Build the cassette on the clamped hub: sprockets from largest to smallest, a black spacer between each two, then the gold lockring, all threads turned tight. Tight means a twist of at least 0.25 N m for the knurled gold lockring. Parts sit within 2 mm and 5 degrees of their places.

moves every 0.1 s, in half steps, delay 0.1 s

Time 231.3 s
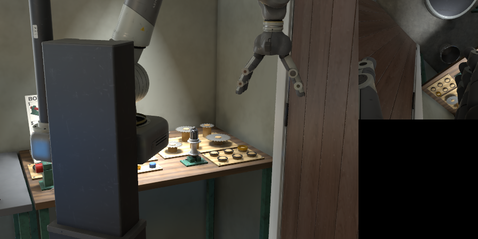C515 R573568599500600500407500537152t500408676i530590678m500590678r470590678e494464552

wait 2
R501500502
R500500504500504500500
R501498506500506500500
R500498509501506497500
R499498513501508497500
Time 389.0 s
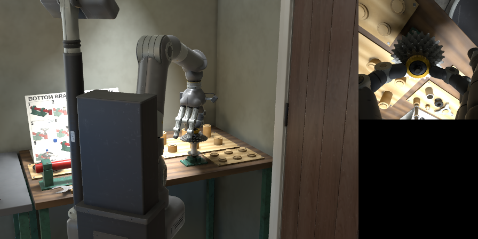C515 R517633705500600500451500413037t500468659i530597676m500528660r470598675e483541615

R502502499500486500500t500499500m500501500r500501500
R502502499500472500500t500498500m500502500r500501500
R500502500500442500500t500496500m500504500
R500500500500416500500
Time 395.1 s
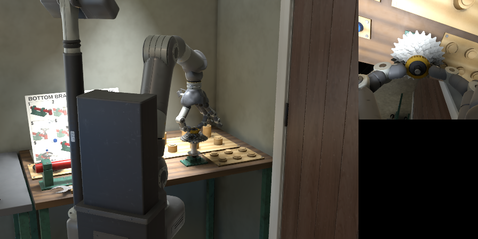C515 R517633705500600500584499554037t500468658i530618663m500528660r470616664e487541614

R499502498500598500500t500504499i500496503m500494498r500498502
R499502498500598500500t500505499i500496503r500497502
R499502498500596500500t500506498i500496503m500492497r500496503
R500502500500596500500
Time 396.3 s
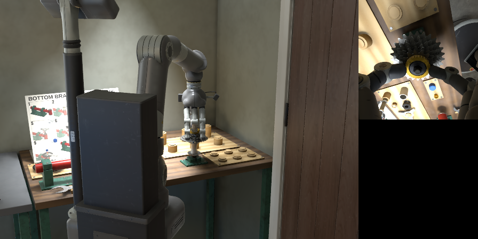C515 R517633705500600500501500400036t500468658i530606670m500528660r470606670e483541615

R500502500500550500500t500511496i500496502m500484494r500496502
R500502500498524501500
Rt500511495i500496502m500483492r500496502
R500502500500500500500t500512495i500496502m500482492r500496502
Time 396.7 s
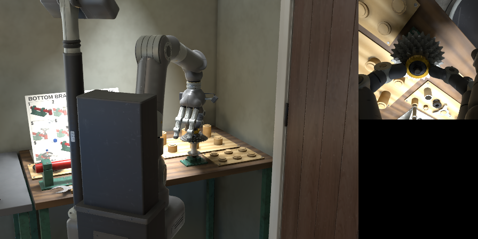C515 R517633705500600500453500412036t500468658i530601673m500528660r470601673e482542616

hold
Ri500496502m500481492r500496502
Rt500508497i500498501m500487495r500499501
Rt500502499i500501500m500497499r500501500
R500502500500494500500t500499500i500502499m500501500r500502499
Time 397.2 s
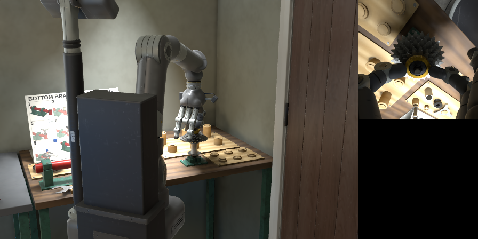C515 R517633705500600500452500412036t500468658i530596676m500528660r470597676e482542616

R500502500500484500500t500497500m500503500
R500502500500466500500t500496500m500504500
R500502500500434500500t500496500
R502500499501410502500t500498500i500509495m500503500r500509495
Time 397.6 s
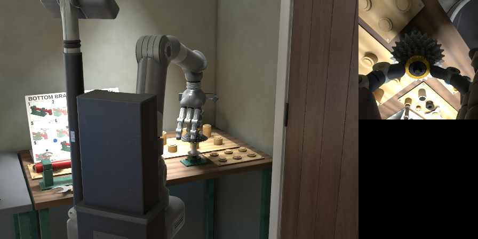C515 R517634705501600499471500404042t500465658i530598675m500531660r470598675e482542616

R502498499501404502500i500516490r500516490
R501498502500402500500i500518488r500518489
R500500500500402500500t500501500i500516489r500515490
R500500500500402500500i500511492r500510492
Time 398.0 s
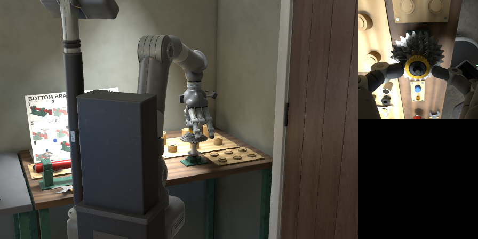C515 R517633705500600500543500410046t500464658i530615664m500533660r470616664e484541615

R500500500500402500500i500507495r500506495
R500500500500404500500r500504496e514500496
R501500502500402500500
R503500501500402500500i500501499
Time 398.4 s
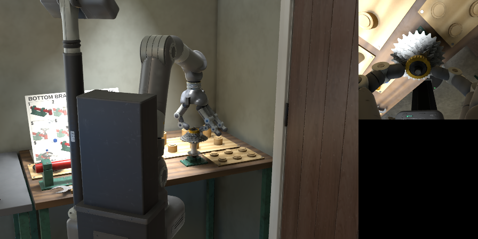C515 R517633705501600500593499463045t500465658i530624658m500533660r470622660e486541614

R498500501500402500500
R498500501500402500500r500503497
R502500499500404500500
R500500500500404500500
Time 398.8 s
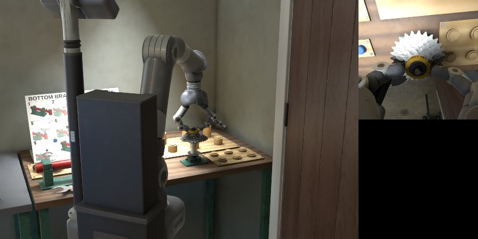C515 R517633705501600500593499537045t500465658i530623659m500533660r470620661e487541614

R500500500500402500500r500503497
R500500500500402500500
R500500500500402500500r500503497
R500500500500402500500r500503497
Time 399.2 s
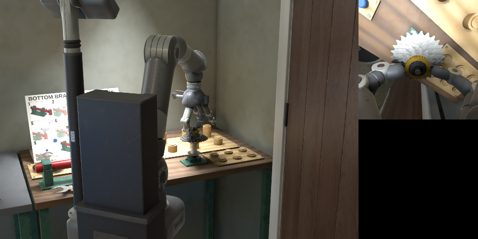C515 R517633705500600501543499590045t500465658i530623659m500533660r470619662e489541613

R500500500498402501500r500503497
R500500500498402501500r500503497
R500500500500404500500
R499498498500404500500r500505496
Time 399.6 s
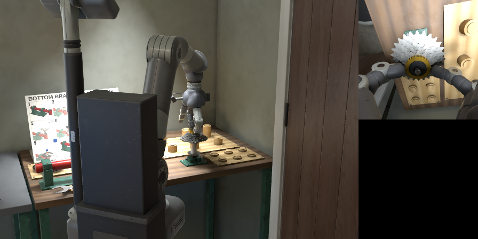C515 R517634706500600500469500595045t500465658i530623659m500533660r470616664e490542613

R497498499500402500500
R500500500500402500500r500506495
R500500500500404500500r500505496
R500500500500404500500r500504496
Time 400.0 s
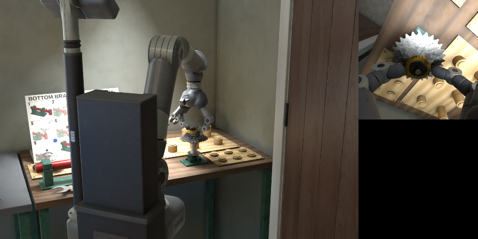C515 R517633705500600500418500557045t500465658i530623659m500533660r470620661e492542612

R500500500500402500500r500503497
R500500500500402500500
R500500500500404500500
R500500500500418500500
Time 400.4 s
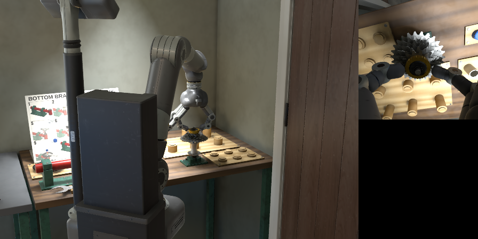C515 R516633705500600500401500485045t500465658i530623659m500533660r470624657e493542612

R502500499500438500500
R500500500500466500500
R500500500500488500500
hold
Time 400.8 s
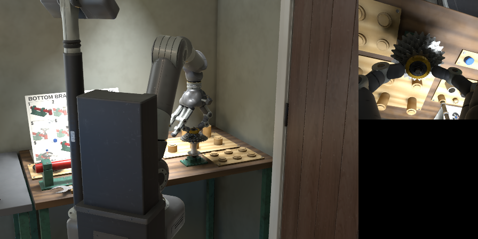C515 R517633705500600500419500441045t500465658i530623659m500533660r470624657e495542612

hold
R500500500500504500500t500508500m500493500
R500500500500510500500t500514500m500488500
R500500500500522500500m500488500
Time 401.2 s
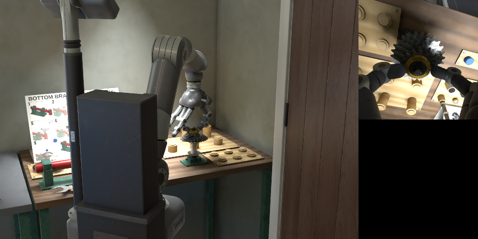C515 R517633705500600500418500442038t500468658i530623659m500530660r470624657e495542612

R499502498500538500500t500501498m500497498
R499504498500564500500t500501497i500499500m500494496r500497503
R499504498500588500500i500498502r500494505
R499502498500596500500m500495498
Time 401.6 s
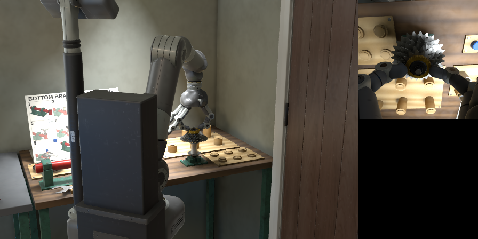C515 R517633705500600500403500477037t500469658i530621661m500529660r470623658e494542612

R500502500500598500500i500500499m500496499
R500502500500598500500r500497502
R500500500500598500500
R500500500500596500500
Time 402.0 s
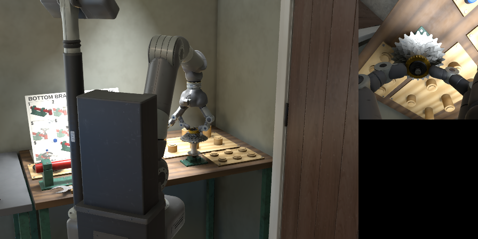C515 R516633705500600500409500541037t500468658i530617664m500528659r470618663e492542612

R500500500500596500500
R500500500501598502500t500503499i500505496r500499501
R502500499501598502500
R502500499500596500500
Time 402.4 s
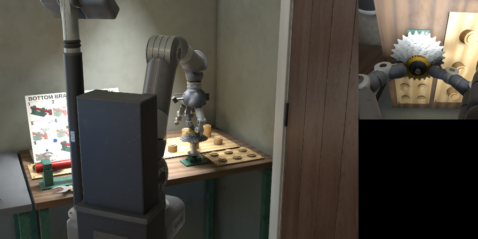C515 R517633705499600500470499595036t500468658i530615665m500528660r470616664e490542613

R500502500500596500500
R500502500500598500500
R500500500500598500500
R502500499500588500500
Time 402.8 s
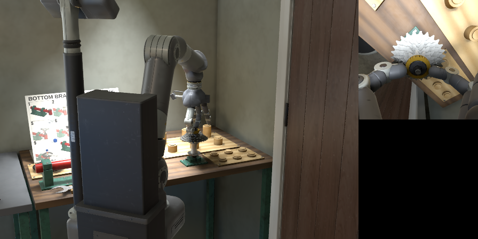C515 R517633705500600500542500591036t500468658i530617664m500528660r470615664e489541613

R502502499500570500500
R502502499500556500500t500505498i500502498m500495498r500499501
R500502500500552500500i500501499m500494498r500498502
R500502500500550500500t500506498i500501499m500493498r500497502
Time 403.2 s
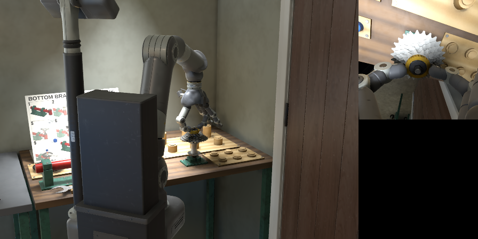C515 R517633705500600501582499558037t500468658i530616664m500528660r470615665e487541613

R500502500500550500500
R500502500500544500500t500507497i500501499m500491497
R500502500500532500500r500497502
R500502500500522500500t500508497i500501499m500490497r500496503
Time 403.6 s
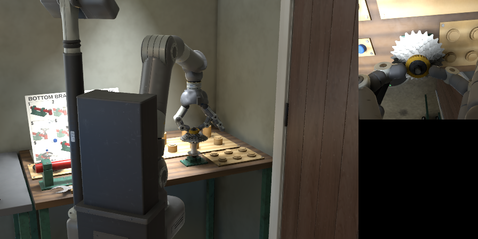C515 R517633705500600501596499527037t500468658i530613667m500529660r470612667e486541613

R500502500498518501500m500489496r500495503
R501502502498516501500
R500500500500500500500t500509496i500502498m500487495r500497502
Rt500510496r500497502
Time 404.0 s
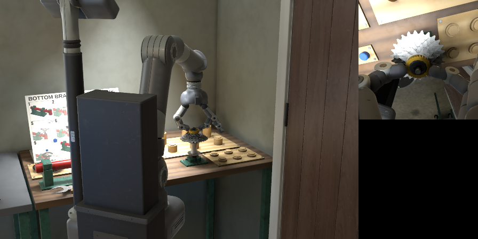C515 R517633705500600500599500515037t500468658i530611669m500529660r470607670e486541614

Ri500502498m500486495r500496502
Rt500511495i500503498m500485494
Rm500484494r500496502
hold
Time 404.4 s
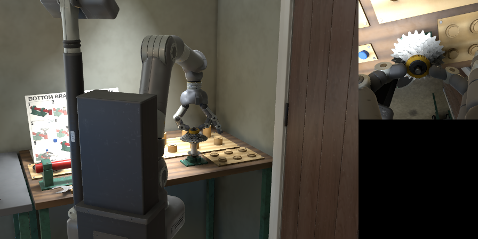C515 R517633705500600500598500518037t500469658i530607671m500529660r470603672e486541614

R500500500500506500500t500512495i500502499m500483493r500496502
R500500500500518500500t500513494m500482492r500496502
R500500500500524500500i500499500r500496502
R500500500500526500500
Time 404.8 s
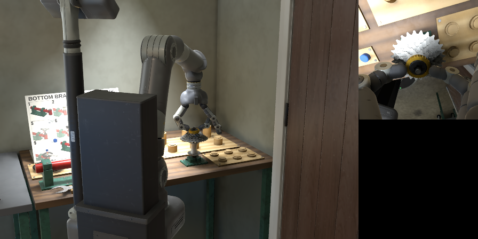C515 R517633705501600500600499510037t500469658i530609669m500529660r470598675e486541614

R500500500500524500500i500497502r500497501
R500500500500520500500i500494504
R500500500500516500500
Ri500498501
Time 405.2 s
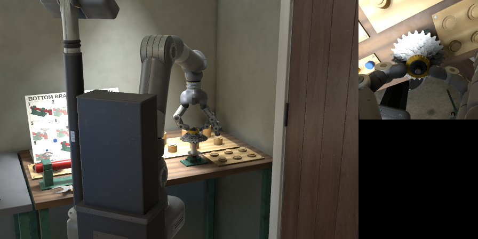C515 R517633705501600500600499494037t500469658i530605672m500529660r470595676e486541614

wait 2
Rt500509496i500499500m500487495
Rt500503499i500499501m500496499
Rt500499500m500501500
Rt500497500m500502500
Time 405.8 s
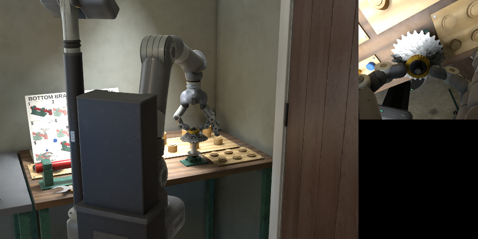C515 R517633705501600500600499493037t500468659i530604673m500529660r470595676e486541614

Rt500496500m500504500
Rt500494500i500502498m500506501r500504498
Rt500492507i500512492m500511512r500515492
Rt500491511i500514490r500517491
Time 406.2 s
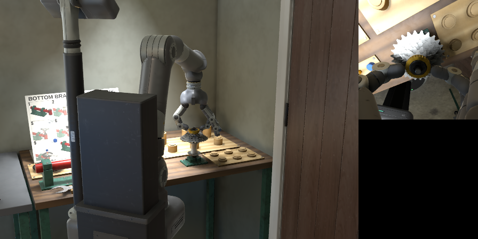C515 R517633705501600500600499492046t500464659i530604673m500534661r470597675e486541614

Rt500494509i500515488m500506508r500516490
Ri500509492r500514490
Rt500499502i500509492r500512491
Rt500498501r500509493
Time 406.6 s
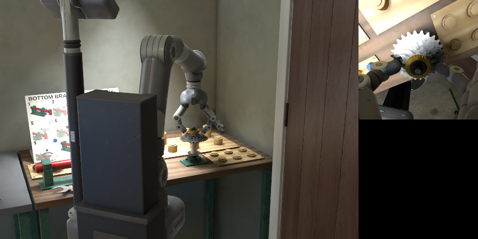C515 R517633705501600500600499492062t500456669i530616664m500542672r470618662e486541614

Rt500501499
Ri500507494
R500498500t500500499i500507494
hold
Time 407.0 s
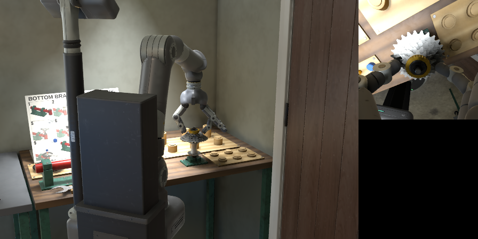C515 R517633705501600500600499492063t500456670i530618663m500542672r470624658e486541614

R500492500i500505496
R500476500
R502458499i500502498
R500448496506502499500
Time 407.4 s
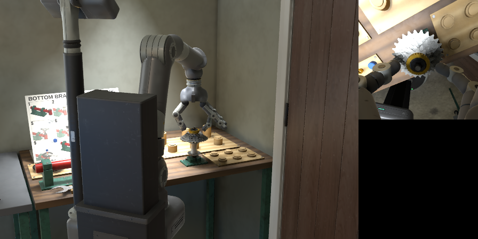C515 R517629705501600500600499492063t500455669i530624657m500542672r470624657e485541613

R499444492513506499500
R495444485521512497500
R494450481526516495500
R492452477530518493500
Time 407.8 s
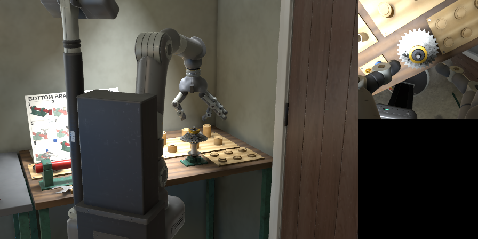C515 R516618703503599512599499485064t500455670i530625657m500542672r470624657e483538604

R490450478530516493500
R493454479528516494500
R494460483526514495500
R494470487521510497500
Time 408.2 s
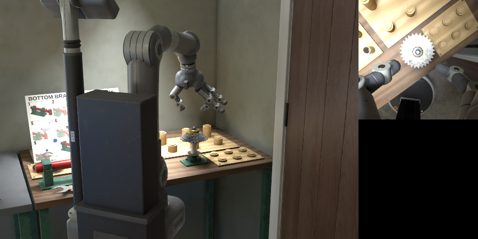C515 R515607699511594533596499472064t500455670i530625657m500542672r470624657e476536585

R496478491513506499500
R500490496506504499500
hold
R500502500
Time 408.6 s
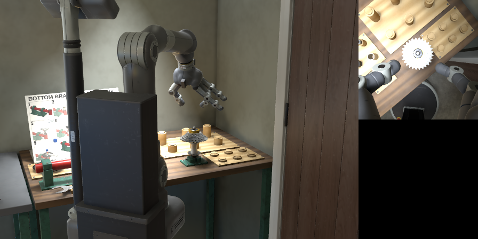C515 R514603697513590540595500468064t500455670i530625657m500542672r470624657e473536576

hold
hold
hold
hold
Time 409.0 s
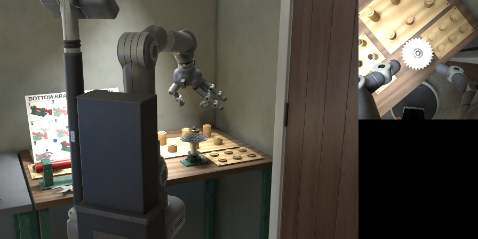C515 R514603698513591540595500468064t500455670i530625657m500542672r470624657e473536576

hold
hold
hold
hold
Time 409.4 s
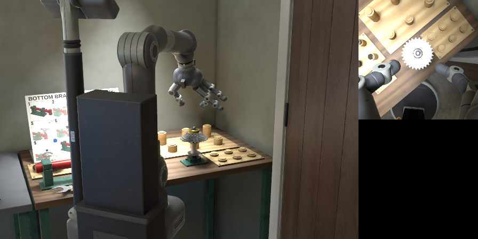C515 R514603698513591540595500468064t500455670i530625657m500542672r470624657e473536576

hold
hold
hold
hold
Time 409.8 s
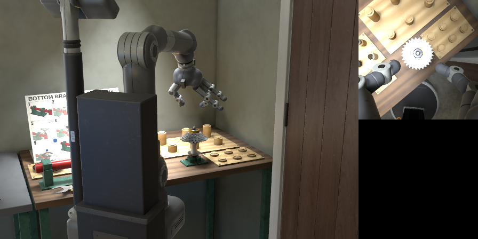C515 R514603698513591540595500468064t500455670i530625657m500542672r470624657e473536576

done
